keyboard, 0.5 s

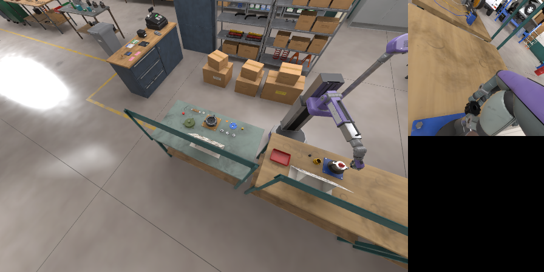R 1377 1472 378, 0 100 0, 42 0 -91, 19, tips 14 30 121, 24 63 123, 6 64 123, -8 28 64, -17 31 56. Base. Camera 1626, -8 88 47, 100 9 0

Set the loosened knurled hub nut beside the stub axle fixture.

> d78 f71 w27 e20 x14
